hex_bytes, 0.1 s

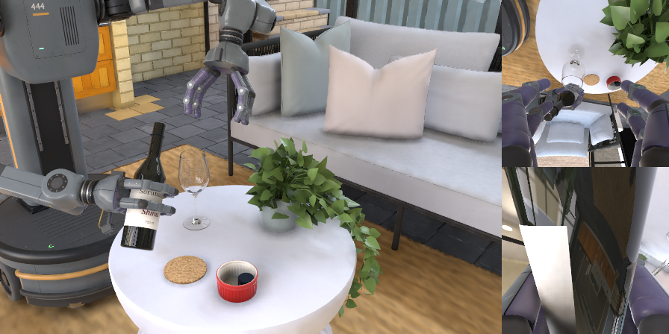R -183 532 929, 99 5 -13, 7 64 77, 0, tips 22 -6 171, 22 8 170, -22 7 171, -22 -7 170. L -84 377 1102, -18 89 -42, 90 -2 -44, 119, tips 22 69 176, 22 -69 176, -22 -69 176, -22 70 176. Camera 1137, 0 43 90, 100 0 0

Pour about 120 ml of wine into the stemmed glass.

86D7718AC88D83974AFFA8008008008008008008008008008008008008447BB79C83080F85B35E800800800800800800800800800800800800
